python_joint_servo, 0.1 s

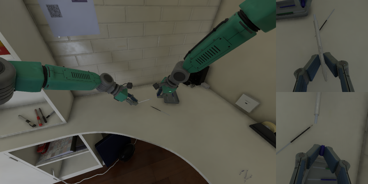R joints 133 16 14 108 -59 -8 144, 568 -238 91, 38 20 -90, 92 -9 37, 10. L joints 100 4 51 69 -9 -35 98, 564 -92 63, -8 -72 -69, -99 11 0, 9. Torso joints 203. Base. Camera 128 -17 498, 76 -16 -63, -20 -98 0
right.servo_j([2.330, 0.275, 0.248, 1.886, -1.024, -0.148, 2.517])
right.gripper.move(0.010)
left.servo_j([1.740, 0.069, 0.895, 1.211, -0.150, -0.605, 1.709])
left.gripper.move(0.009)
torso.move(0.203)
base.move(0.000, 0.000, 0.000)

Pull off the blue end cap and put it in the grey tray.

right.servo_j([2.224, 0.483, 0.379, 1.749, -0.955, -0.315, 2.415])
right.gripper.move(0.000)
left.servo_j([1.740, 0.070, 0.895, 1.211, -0.150, -0.607, 1.708])
left.gripper.move(0.000)
